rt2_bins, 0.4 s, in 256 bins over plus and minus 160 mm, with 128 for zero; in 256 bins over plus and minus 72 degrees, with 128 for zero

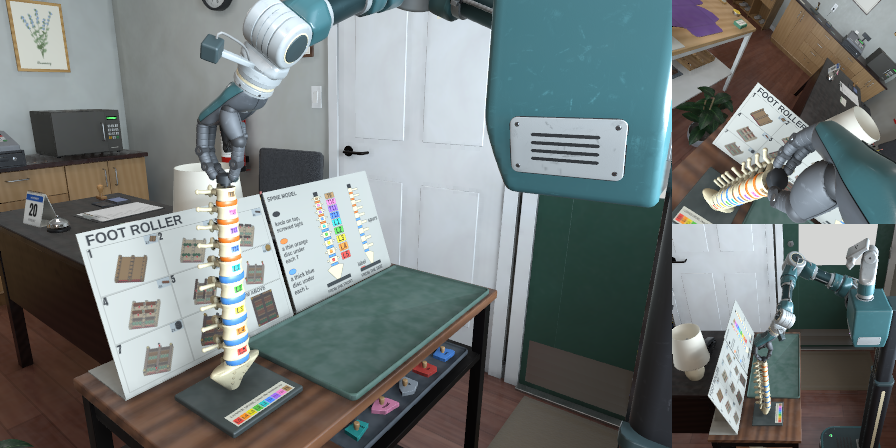R 509 142 403, -1 1 -100, 100 8 0, 20, tips 15 28 124, 24 63 124, 6 63 125, -10 43 56, -22 42 51. Base. Camera -90 606 522, 61 -75 -27, -78 -63 -1

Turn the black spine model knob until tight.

0 128 129 128 128 128 53 242 128 128 128 128 128 128 128 128 128 128 128 128 128 128 128 128 128 128
